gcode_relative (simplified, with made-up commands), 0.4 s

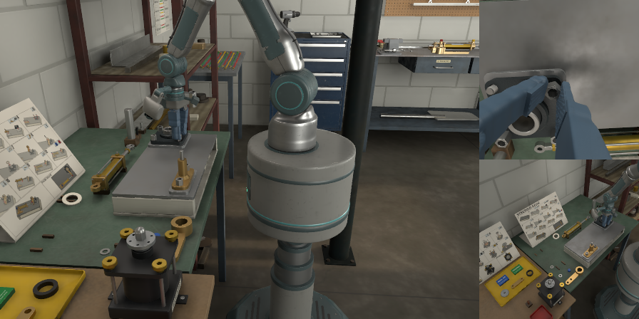R 431 -100 935, 0 2 -100, 31 95 2, 18. Base. Camera 69 1198 1441, 10 -91 -41, -99 -11 0

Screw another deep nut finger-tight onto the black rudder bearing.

G91 G1 X3.8 Y-5.3 Z0.6 A-0.3 B0.0 C-50.0 S0.3
